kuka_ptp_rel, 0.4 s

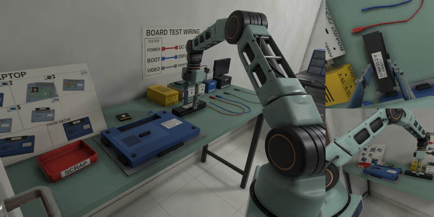R joints 49 47 5 64 -4 69 -115, 456 -459 42, 0 0 -100, -94 34 0, 50. Torso joints 231. Base. Camera 122 442 440, 44 -80 -42, -87 -49 3

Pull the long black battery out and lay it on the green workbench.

PTP_REL {A1 -0.03, A2 0.42, A3 -0.01, A4 0.04, A5 -0.04, A6 -0.40, A7 0.04}
GRIP(40.2)
